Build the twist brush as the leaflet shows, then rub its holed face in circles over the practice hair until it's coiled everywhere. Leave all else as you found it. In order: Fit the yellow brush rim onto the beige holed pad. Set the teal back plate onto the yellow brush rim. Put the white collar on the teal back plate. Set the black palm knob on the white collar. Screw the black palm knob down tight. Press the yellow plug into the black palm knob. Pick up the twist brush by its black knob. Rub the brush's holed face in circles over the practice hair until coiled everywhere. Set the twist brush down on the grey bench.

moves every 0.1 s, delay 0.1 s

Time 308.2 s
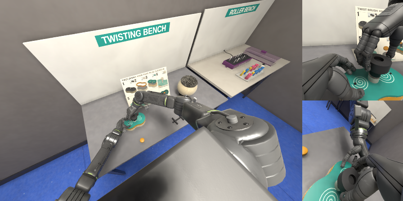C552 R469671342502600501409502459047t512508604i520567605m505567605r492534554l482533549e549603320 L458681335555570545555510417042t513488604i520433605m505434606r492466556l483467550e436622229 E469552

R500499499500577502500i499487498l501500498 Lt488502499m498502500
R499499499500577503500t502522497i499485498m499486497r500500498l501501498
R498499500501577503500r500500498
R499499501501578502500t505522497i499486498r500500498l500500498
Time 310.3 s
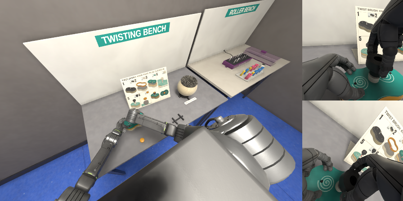C552 R469671342501600500461500592051t512505604i520569606m505569606r492534548l482534543e549622294 L458681335555570545555510417042t514488604i520433605m506434605r492466556l483467550e436622230 E469552

R501500499499430501500t501500500m501505499r500501504 Lt489502499m498503500
R501500499499429501500t500501500m501503499r500500504
R502500499499430501500l500500504
R503499501499431501500t500501500r500500502
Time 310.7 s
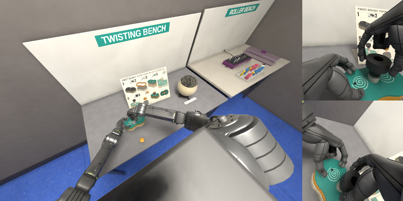C552 R468671341501600500408501539056t512505604i520573606m506573605r492534552l482533547e558610310 L458681335555570545555510417042t514488604i520433605m506434605r492466556l483467550e436622229 E469552

R503498503499431501500t500501500r500500502l500500503 Lm498503500
R502497504499431501500
R500497502499430502500r500500502 Lt489501500
R498497500498429503500
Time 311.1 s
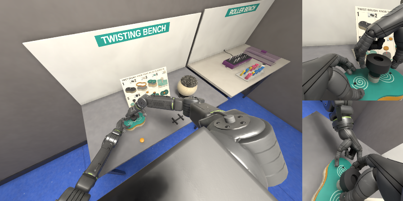C552 R469672342502600501406503467055t513505604i520573606m506573605r492534554l482533549e551602321 L458681335555570545555510417042t514488604i520433605m505434605r492466556l483467550e436622229 E469552

R498497498498428502500
R498497498498440502500r500500501e435482507
R499497499498460501500
hold
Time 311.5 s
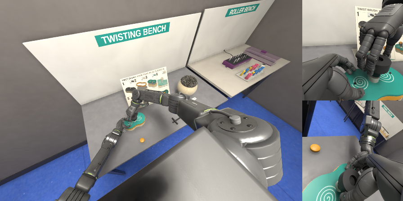C552 R469671342499600501447500415055t513505604i520573606m506573605r492534555l482533550e533597323 L459681335555570545555510417042t514488605i520433605m505433605r492466556l483467550e436622229 E469552

Rt500501500
hold
hold
hold
